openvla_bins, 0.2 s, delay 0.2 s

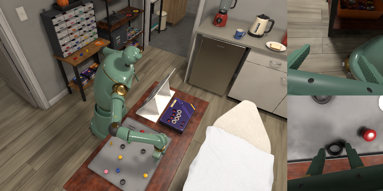R 95 421 1258, -3 71 70, 40 -63 66, 45. L -108 -145 2078, 43 87 23, -71 49 -51, 110. Base. Camera 1930, 3 -71 -71

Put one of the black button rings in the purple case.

128 128 128 128 128 128 9 128 128 128 128 128 128 255 128 128 128
